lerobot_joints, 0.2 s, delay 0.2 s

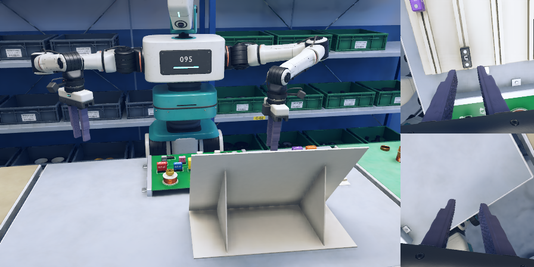R joints 80 88 -69 124 -84 99 80, 330 -390 958, 0 0 -100, -69 -73 0, 40. L joints 112 64 -116 119 -85 80 -38, 391 288 904, 0 -1 -100, 100 0 0, 35. Torso joints 341. Base. Camera 1439 -119 1423, -91 12 -40, 14 99 0
{"right_j1.pos": 79.7, "right_j2.pos": 88.0, "right_j3.pos": -68.9, "right_j4.pos": 124.3, "right_j5.pos": -84.3, "right_j6.pos": 99.0, "right_j7.pos": 80.1, "right_grip.pos": 31, "left_j1.pos": 112.0, "left_j2.pos": 63.8, "left_j3.pos": -116.5, "left_j4.pos": 118.9, "left_j5.pos": -84.5, "left_j6.pos": 79.5, "left_j7.pos": -37.8, "left_grip.pos": 27, "t1.pos": 340.6, "forward.pos": 0.0, "left.pos": 0.0, "turn_left.pos": 0.0}

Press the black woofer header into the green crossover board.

{"right_j1.pos": 79.7, "right_j2.pos": 88.0, "right_j3.pos": -68.9, "right_j4.pos": 124.4, "right_j5.pos": -84.3, "right_j6.pos": 99.1, "right_j7.pos": 80.2, "right_grip.pos": 31, "left_j1.pos": 109.1, "left_j2.pos": 65.7, "left_j3.pos": -117.9, "left_j4.pos": 118.0, "left_j5.pos": -88.0, "left_j6.pos": 77.4, "left_j7.pos": -40.0, "left_grip.pos": 27, "t1.pos": 340.6, "forward.pos": 0.1, "left.pos": 0.0, "turn_left.pos": 0.0}
